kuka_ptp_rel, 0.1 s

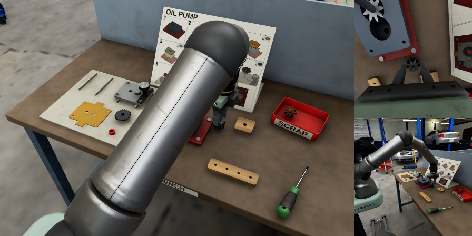R joints 20 52 25 84 -26 50 113, 638 -41 54, 0 0 -100, 99 -16 0, 38. Torso joints 588. Camera -47 -217 741, 64 31 -70, 43 -90 -1

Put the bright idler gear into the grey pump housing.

PTP_REL {A1 0.01, A2 0.06, A3 0.00, A4 -0.03, A5 0.02, A6 0.01, A7 -0.02}
GRIP(0.1)
